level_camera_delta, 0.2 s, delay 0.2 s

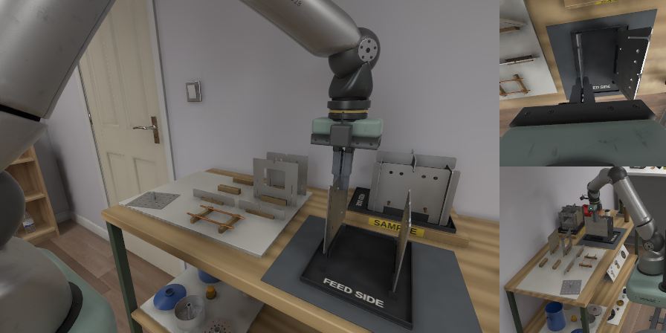R 172 156 406, 0 100 0, 82 0 -57, 2. Base. Camera 304, -1 29 96, 100 2 0

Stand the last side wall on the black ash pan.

R499506501500499501498 B500500500
